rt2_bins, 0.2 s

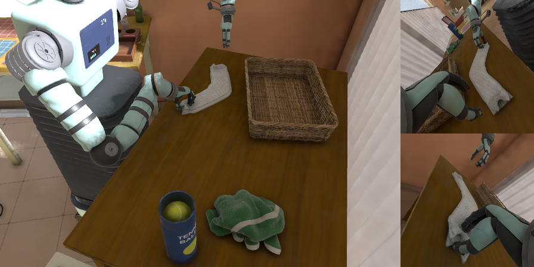R 370 94 797, 11 16 -98, 59 78 19, 31, tips 13 10 104, 18 54 106, 3 53 105. L 441 433 913, 0 0 -100, -34 94 0, 44, tips 13 -11 104, 18 -67 105, 3 -68 105. Base. Camera 686 -743 1514, -21 68 -70, 96 29 0

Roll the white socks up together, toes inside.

0 129 129 128 132 125 128 194 128 129 128 128 125 128 128 125 128 128 128 128 128 128 128 116 128 128 128 128 128 128 128 128 128 128 128 128
